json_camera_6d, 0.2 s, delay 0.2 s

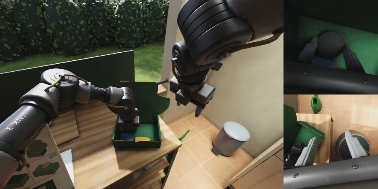R 158 44 418, 23 61 76, 67 46 -58, 60. L -66 200 741, 0 58 81, 100 0 -1, 54. Base. Head 3 39. Camera 1508, 0 -78 -63
{"right": {"position": [0.158, 0.044, 0.418], "rotation": [0.702, -0.644, 0.305, 0.674, 0.462, -0.576], "gripper": 0.060}, "left": {"position": [-0.066, 0.200, 0.741], "rotation": [0.008, -0.811, 0.585, 1.000, 0.005, -0.007], "gripper": 0.054}, "base": [0.000, 0.000, 0.000], "head": [0.050, 0.680]}

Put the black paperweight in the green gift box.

{"right": {"position": [0.159, 0.044, 0.418], "rotation": [0.702, -0.644, 0.305, 0.674, 0.463, -0.575], "gripper": 0.060}, "left": {"position": [-0.066, 0.207, 0.745], "rotation": [0.008, -0.811, 0.585, 1.000, 0.005, -0.007], "gripper": 0.069}, "base": [0.000, 0.000, 0.000], "head": [0.048, 0.680]}
